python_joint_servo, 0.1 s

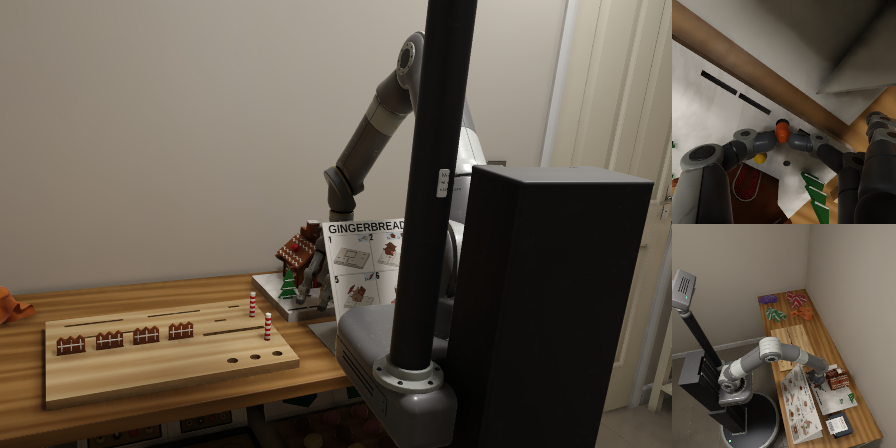R joints 11 38 13 103 -26 47 -130, 609 -10 59, 0 -1 -100, -60 80 -1, 12, tips 0 -20 158, 30 111 168, 0 15 160, -30 111 168. Torso joints 804. Base. Camera -630 497 594, 90 -36 -26, -35 -93 7
arm.servo_j([0.190, 0.666, 0.227, 1.795, -0.451, 0.821, -2.261])
arm.gripper.move(0.012)
arm.move_thumb(0.000, -0.020, 0.158)
arm.move_index(0.030, 0.111, 0.168)
arm.move_middle(0.000, 0.015, 0.160)
arm.move_ring(-0.030, 0.111, 0.168)
torso.move(0.804)
base.move(0.000, 0.000, 0.000)

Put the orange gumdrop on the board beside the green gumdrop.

arm.servo_j([0.188, 0.677, 0.225, 1.794, -0.451, 0.809, -2.254])
arm.gripper.move(0.000)
arm.move_thumb(0.000, -0.018, 0.157)
arm.move_middle(0.000, 0.012, 0.159)
